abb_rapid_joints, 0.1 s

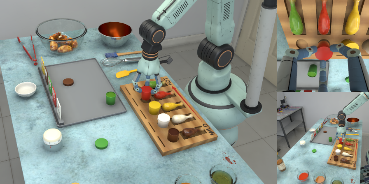R joints -8 -6 127 -2 49 -51, 309 44 79, -1 0 -100, 50 86 0, 38, tips 0 -24 144, 25 14 145, -25 14 145. Torso joints 216. Base. Camera 822 978 871, -36 -71 -61, -91 41 7
MoveAbsJ [-8.0,-5.9,127.1,-1.9,49.2,-50.7], vmax, fine, tool0;
g_MoveTo 38.1;
Set_thumb [0.0,-24.1,144.5];
Set_index [24.9,13.7,145.2];
Set_middle [-24.7,14.4,145.1];
Set_torso [215.5];
Set_base [0.0,0.0,0.0];

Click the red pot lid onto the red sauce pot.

MoveAbsJ [-7.3,-5.6,128.7,-0.5,46.0,-52.3], vmax, fine, tool0;
g_MoveTo 23.1;
Set_thumb [0.0,6.0,127.1];
Set_index [-14.3,-8.5,117.3];
Set_middle [13.6,-8.0,118.0];
Set_base [-0.1,0.0,0.0];
